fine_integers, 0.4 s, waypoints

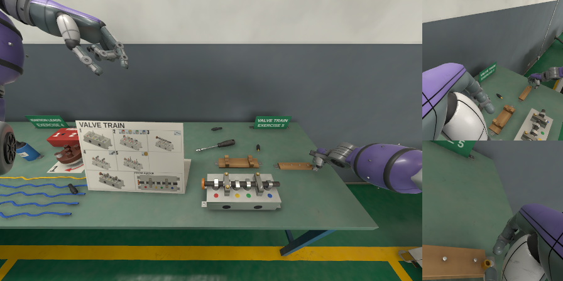R 539 -496 28, 4 -2 -100, 86 -50 5, 11, tips 17 29 106, 17 65 108, 7 44 74, -10 40 66. L 461 224 488, -40 -49 -77, -77 64 0, 25, tips 15 -19 125, 15 -75 125, 6 -43 74, -10 -40 66. Base. Head 0 42. Camera 117 0 575, 74 0 -67, 0 -100 0
53892,-49576,2796,26891,15435,383,1098,1741,2856,10647,1749,6537,10824,658,4371,7410,-985,4041,6591,46128,22359,48829,10590,-22594,3777,2503,1492,-1897,12486,1473,-7472,12547,637,-4327,7441,-989,-4023,6575,0,0,0,-12,7389

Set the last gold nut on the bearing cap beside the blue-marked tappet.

54343,-49838,931,26889,15429,367,1112,1711,2922,10597,1747,6542,10820,656,4372,7420,-990,4047,6559,46146,22364,48818,10590,-22592,3776,2491,1502,-1904,12487,1459,-7450,12542,634,-4336,7460,-987,-4023,6585,7,8,2,-22,7375
